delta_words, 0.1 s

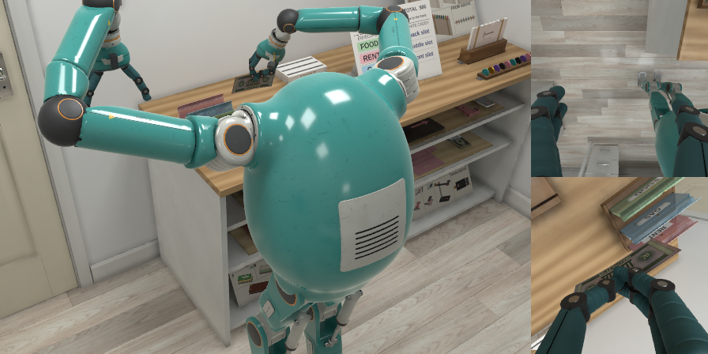R -15 856 1678, -40 88 25, -91 -38 -13, 0, tips 0 -2 145, 12 0 146, -12 2 147. L -336 666 1162, -1 100 -1, 86 1 51, 126, tips 0 75 145, 12 -74 147, -12 -74 147. Base. Camera 1059, 1 60 80, 100 -2 0

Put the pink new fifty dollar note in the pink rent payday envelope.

R left 53 near 11 tipaway 2 ccw 1 tipleft 1t500522486i500484491m500481490 L right 0 tipaway 0 B500500500
